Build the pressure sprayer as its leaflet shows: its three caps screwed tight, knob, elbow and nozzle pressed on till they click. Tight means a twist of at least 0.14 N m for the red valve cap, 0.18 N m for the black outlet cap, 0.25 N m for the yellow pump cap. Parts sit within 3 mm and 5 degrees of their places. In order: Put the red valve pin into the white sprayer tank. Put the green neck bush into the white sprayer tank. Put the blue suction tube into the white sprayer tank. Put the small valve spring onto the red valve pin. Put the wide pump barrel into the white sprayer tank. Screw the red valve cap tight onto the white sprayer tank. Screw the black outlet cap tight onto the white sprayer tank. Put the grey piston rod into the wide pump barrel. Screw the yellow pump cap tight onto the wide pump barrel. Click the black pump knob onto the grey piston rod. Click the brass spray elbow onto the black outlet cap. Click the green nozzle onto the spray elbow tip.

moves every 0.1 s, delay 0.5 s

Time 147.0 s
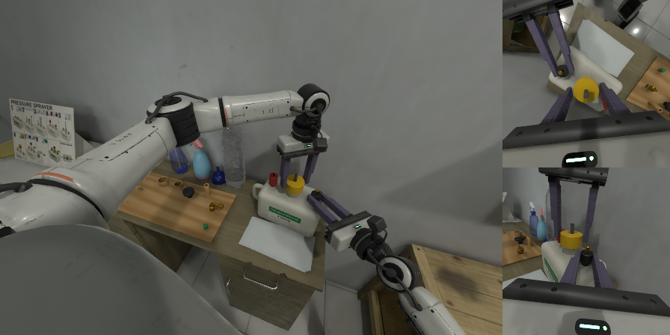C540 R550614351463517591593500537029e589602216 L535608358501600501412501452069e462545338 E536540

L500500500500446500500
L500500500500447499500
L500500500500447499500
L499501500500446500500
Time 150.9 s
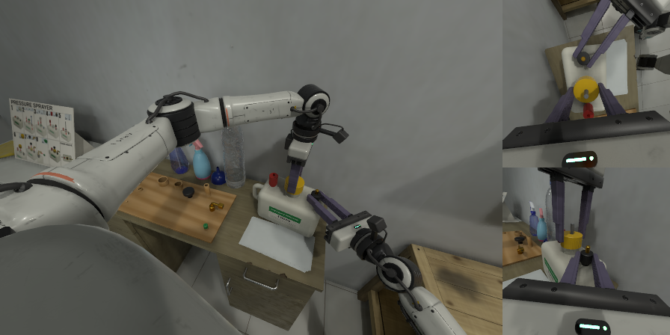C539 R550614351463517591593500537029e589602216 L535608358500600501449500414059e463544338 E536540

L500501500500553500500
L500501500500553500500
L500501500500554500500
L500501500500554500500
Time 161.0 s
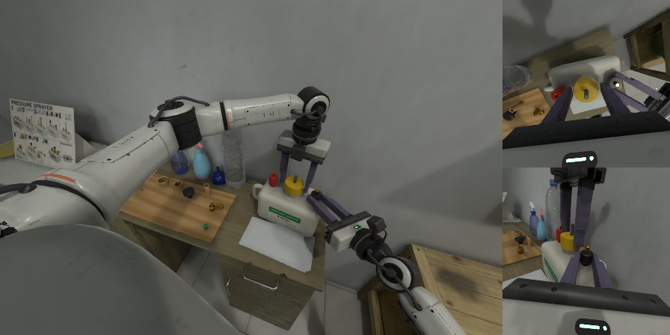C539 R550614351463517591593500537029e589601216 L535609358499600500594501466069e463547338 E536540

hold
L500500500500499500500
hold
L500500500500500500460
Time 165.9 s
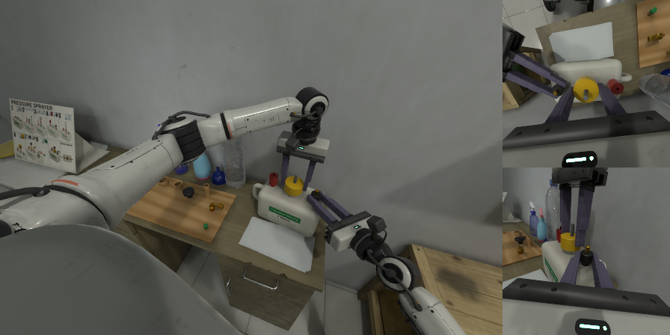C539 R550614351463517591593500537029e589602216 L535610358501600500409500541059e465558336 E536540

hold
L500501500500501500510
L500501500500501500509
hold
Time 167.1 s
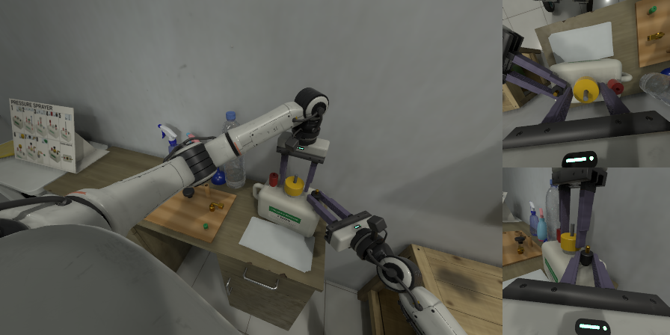C539 R550614351463517591593500538029e589601216 L535610358500600500409500542068e469567332 E536540

L458492483492466488500
L457498487491465487500
L457502492491464487500
L457506497491464488500
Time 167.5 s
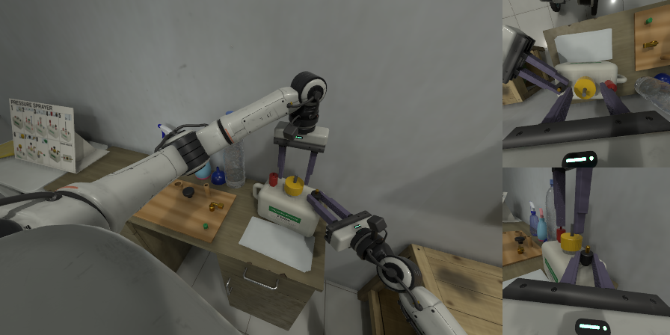C539 R550614351463517591593500538029e589601216 L532599356504600499406504534068e463560336 E536540

L457509501491464488500
L457512505491465488500
L457514508492466488500
L457516511493466488500
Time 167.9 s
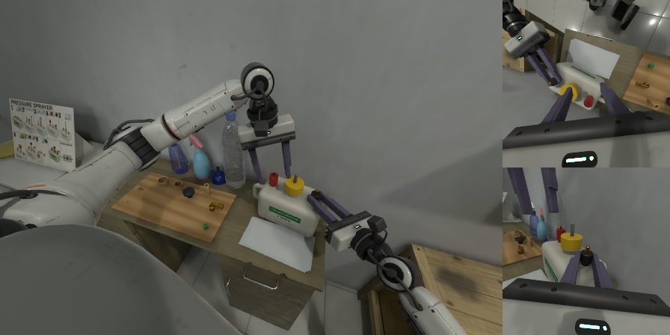C540 R550614351463517591593500538029e589601216 L513595349526596497406525477068e424560332 E536540

L457518513493466488500e469429457
L456520516492466488500e483445464
L454521520493465488500
L452524522493464488500
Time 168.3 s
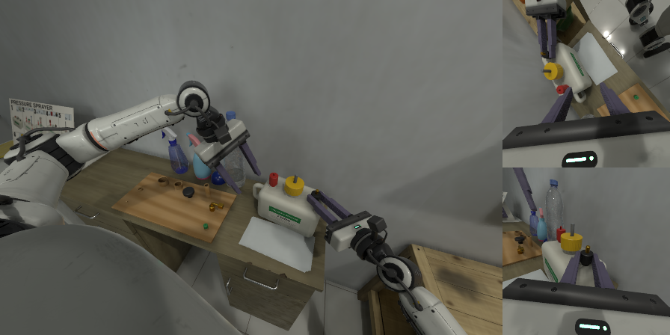C539 R550614351463517591593500537029e589601216 L494599350544590505439534429068e393547314 E536540

L453526523493465488500
L452527524493465488500
L452528523493465489500
L452527523494466489500
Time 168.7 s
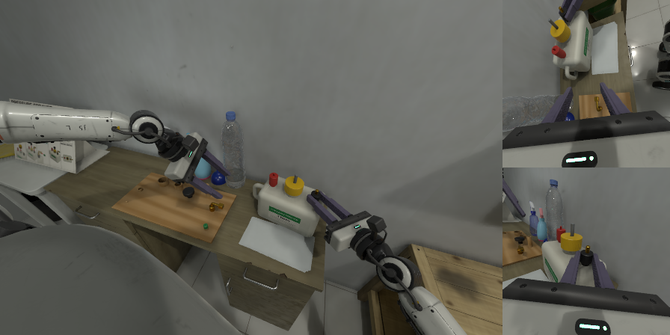C539 R550614351463517591593500537029e589601216 L474608356553582521490531405068e383522298 E536540

L457524519494470490500
L466518515496477493500
L477513509497485496500
L486508505498491498500
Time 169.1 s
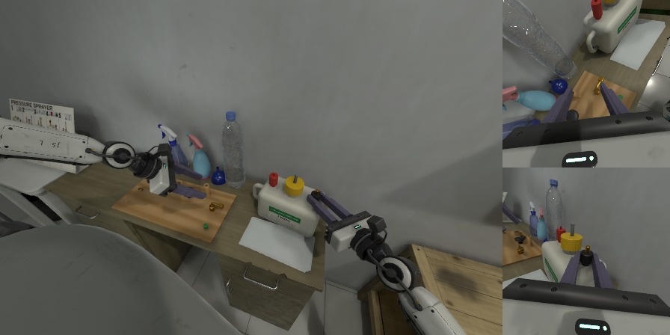C539 R550614351463517591593500537029e589601216 L453620366551576542547517413068e382519295 E536540

L493504503499496499500
L497502500
L499500500500500500500
hold
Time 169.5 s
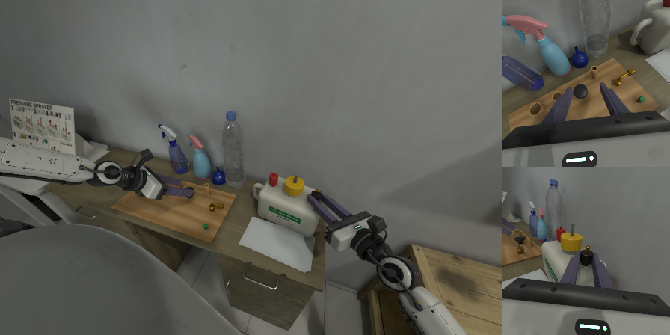C539 R550614351463517591593500537029e589601216 L436629373541573555579502438068e382523296 E536540

hold
L503505503500500500494
L506511507
L507516509
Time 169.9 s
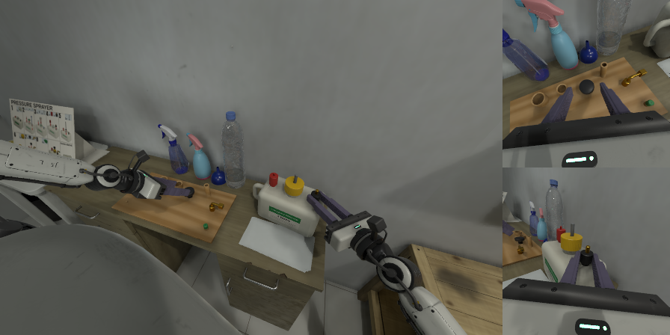C539 R550614351463517591593500537029e589601216 L433631374539573556582499443068e381524296 E536540

L506516510
L506515509501499501500
L505513508
L503510505
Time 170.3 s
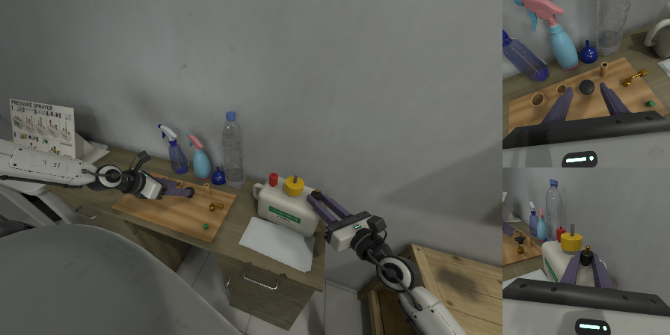C539 R550614351463517591593500537029e589601216 L435633376539573556582499443062e382526298 E536540

L503505504
hold
hold
L499500500
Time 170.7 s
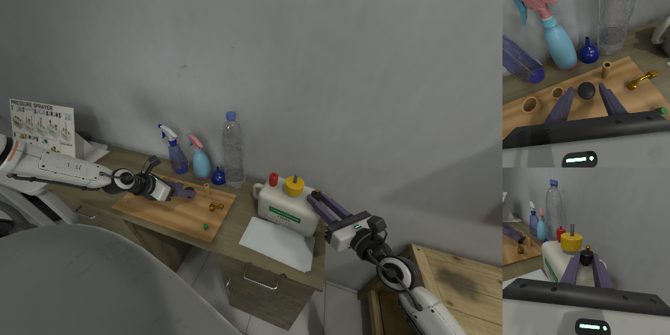C539 R550614351463517591593500537029e589601216 L437640380538573556583500444062e385531304 E536540

hold
L500500500500500500460
L500500500500500500460
L500500500500500500460
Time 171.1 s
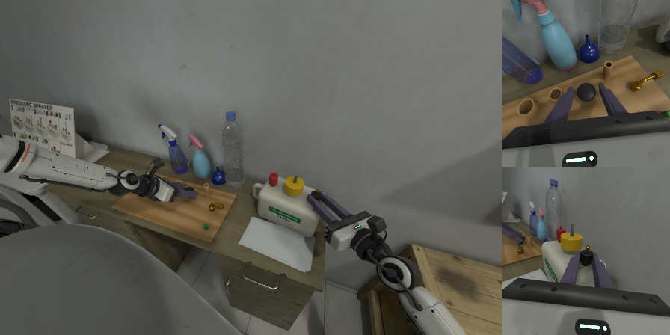C539 R550614351463517591593500537029e589601216 L438641381538573557583501444062e386533305 E536540

L500500500500500500460
L500500500500500500490
L500500500500500500490
L500499500500500500490
L500490500
L502478500500500499500
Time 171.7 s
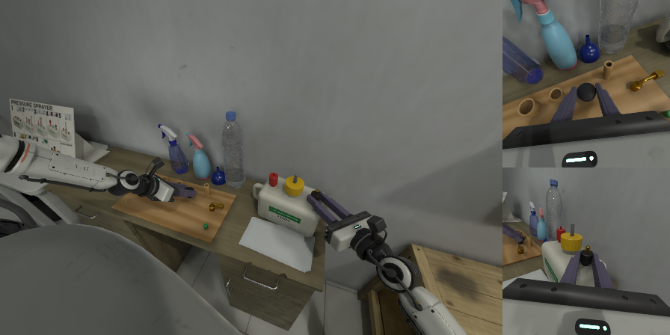C539 R550614351463517591593500537029e589601216 L438641381538573557583501444044e386533305 E536540

L512468499503501497500
L525463499507501494500
L541463498510501491500
L555464496512502489500
L560465494512503489500
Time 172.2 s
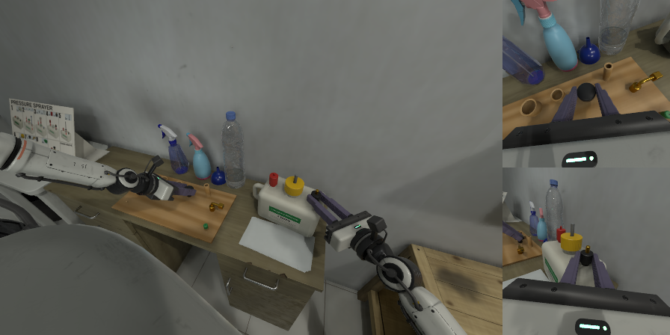C540 R550614351463517591593500537029e589601216 L438637381538573557583500444044e385529304 E536540

L560466492510504490500
L559468489507504493500
L559471487504505496500
L557474485502505499500
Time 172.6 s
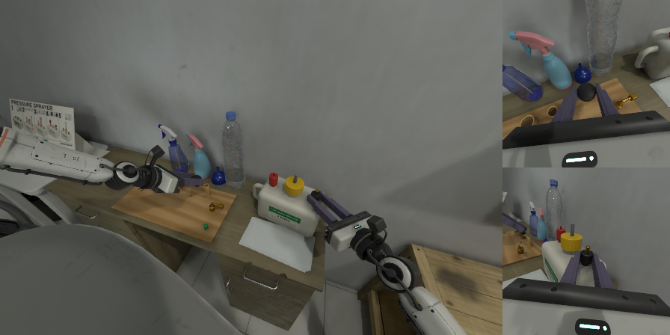C539 R550614351463517591593500537029e589601216 L455620380547559565582498442044e385525303 E536540

L555476484499505501500
L550478484497505504500
L545481485495505506500
L546481484494504506500e532555522
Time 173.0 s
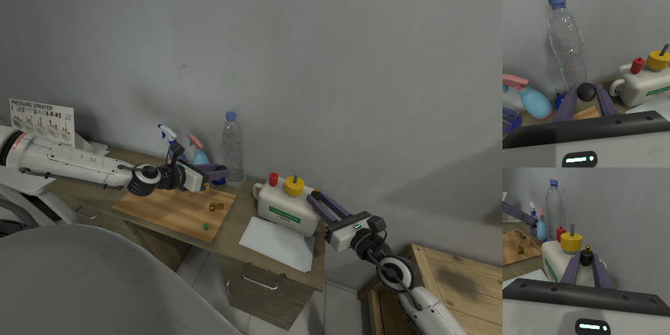C539 R550614351463517591593500537029e589601216 L482606375557546568578497437044e386532307 E536540

L550478483492505508500
L554475483491505510500
L554474483492504511500
L547478486494503510500
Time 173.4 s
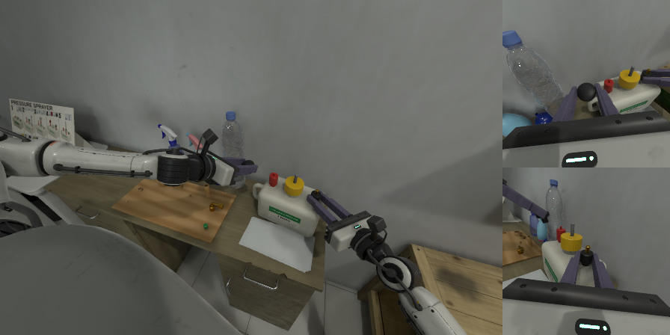C539 R550614351463517591593500537029e589601216 L502597370559550563574498433044e389545311 E536540

L532495490496502507500
L516509495497501503500
L506512499
L501509500
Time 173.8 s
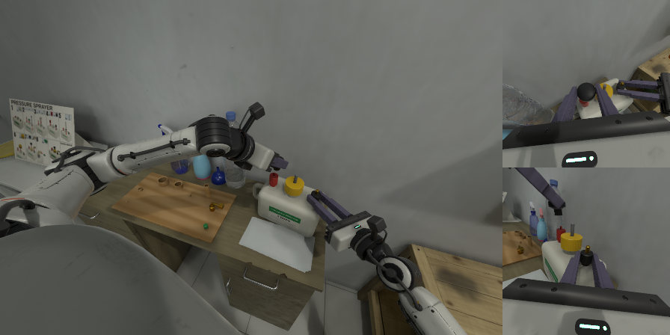C539 R550614351463517591593500537029e590601216 L524587362555565552570498428044e411567324 E536540

hold
hold
L500500502500500501500
L500501503
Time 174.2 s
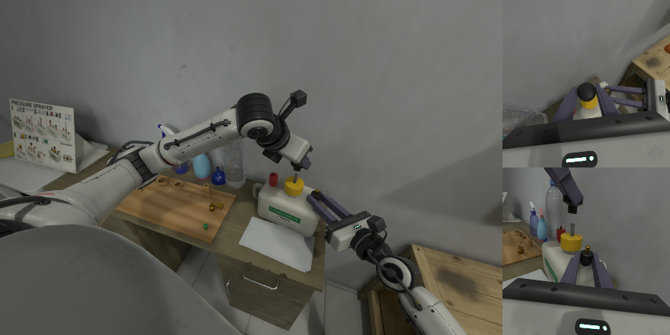C539 R550614351463517591593500537029e590601216 L537587359550573547568500427044e435570332 E536540

L500503502500500501500
L500505501
L500507500
L500509500
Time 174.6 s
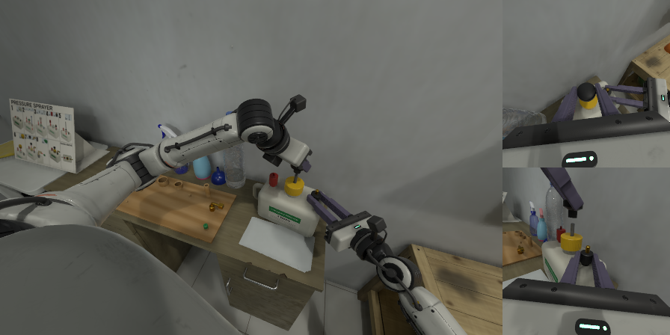C539 R550614351463517591593500537029e590601216 L537588359550573547568500427044e435570332 E536540

L500510500
L500510500
hold
L499501500
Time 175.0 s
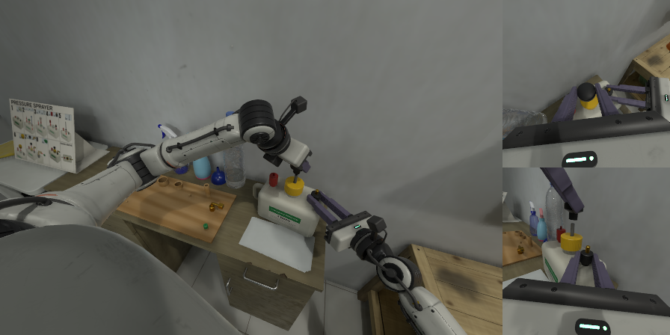C539 R550614351463517591593500537029e589601216 L537590360549574547568501427044e435571332 E536540

hold
L500500500
L500501500
L500505500
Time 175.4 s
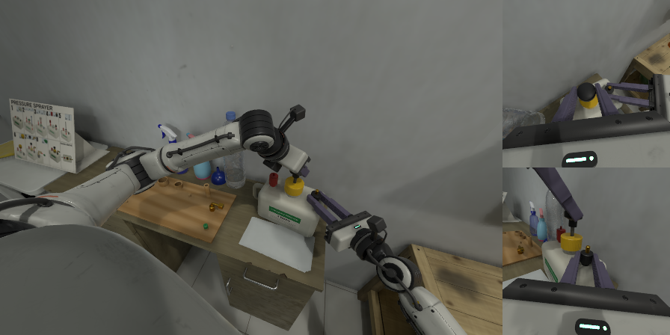C539 R550614351463517591593500537029e589601216 L537594360549574547568501427044e434572331 E536540

L500510500
L500512500
L499515500
L499516500
hold
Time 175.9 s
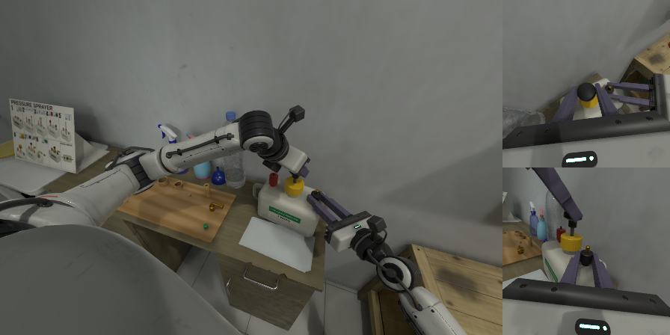C539 R550614351463517591593500537029e589601216 L536594360549574547568501427044e433572331 E536540

hold
L498505501
L498494501
L499483501
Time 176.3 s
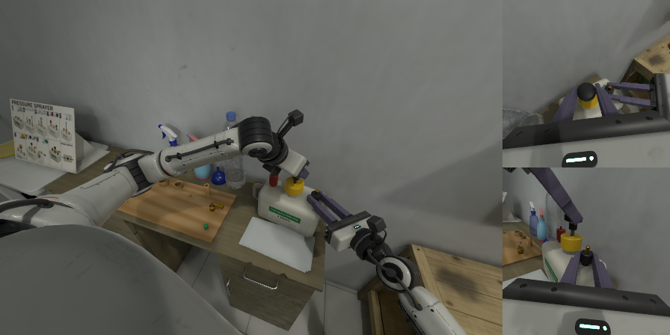C539 R550614352463517591593500537029e590601217 L537596360551572548568500426044e432573330 E536540

L499476500
L499485500
L500495501
hold
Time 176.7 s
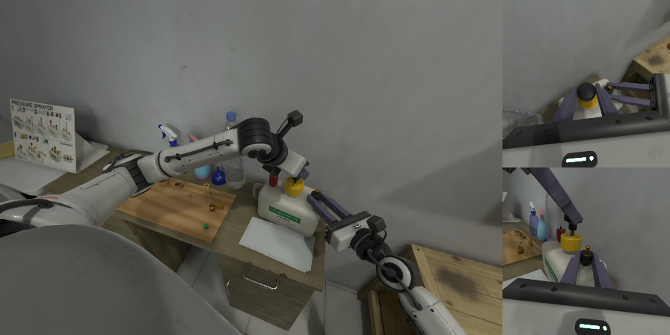C539 R550614352463517591593500537029e589601216 L537595360550573547568500427044e433572331 E536540

hold
L499507500
L499515500
L500518500e498510495
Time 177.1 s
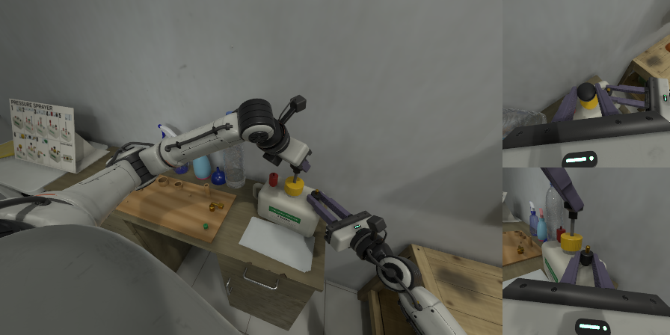C539 R550614351463517591593500537029e589601216 L537588360550574546568500427044e435570332 E536540

L500515500
L500508501
L499503501
hold
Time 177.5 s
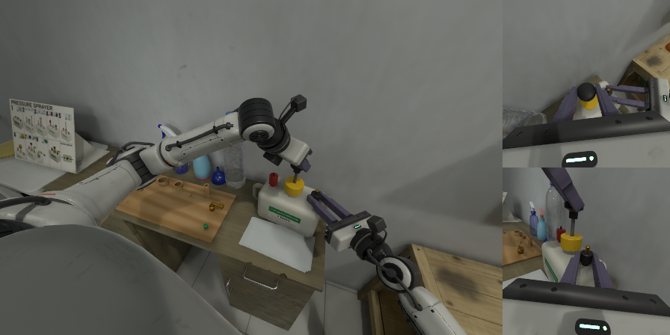C539 R550614351463517591593500537029e589601216 L537590360550574546568500427044e434571331 E536540

hold
L500501500501499501514
hold
hold
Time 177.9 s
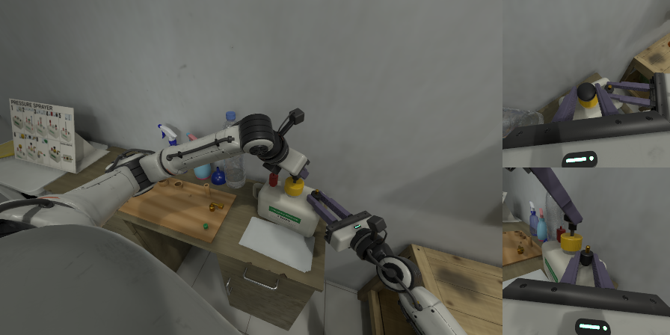C539 R550614351463517591593500537029e589601216 L537595360550574546568500427044e433573330 E536540

L500500500500500500500
L500498499
L495491496
L489483492
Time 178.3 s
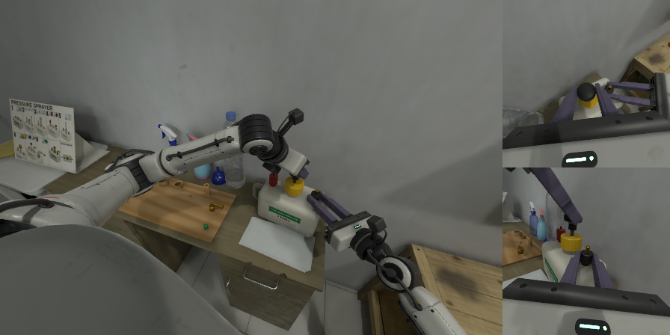C539 R550614351463517591593500537029e589601216 L537595360549573547568500427044e433573330 E536540

L480476489
L469475490500500502500
L455487501501499503500
L445501513502498504500
